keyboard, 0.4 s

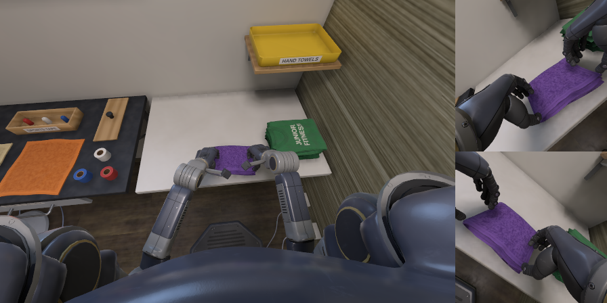R 107 641 312, -9 100 -4, -22 1 98, 43, tips 15 19 124, 21 77 125, 4 78 125, -13 80 121, -28 82 109. L -53 634 305, 15 98 11, -12 13 -98, 48, tips 15 -16 124, 21 -78 125, 4 -80 125, -12 -81 121, -28 -82 109. Base. Head -6 60. Camera 1510, 0 87 50, 100 0 0

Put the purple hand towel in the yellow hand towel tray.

R> a3 r4 w26 k1 q1 j1 z7 L> r1 w27 k3 e1 z2 thumb 1 0 0
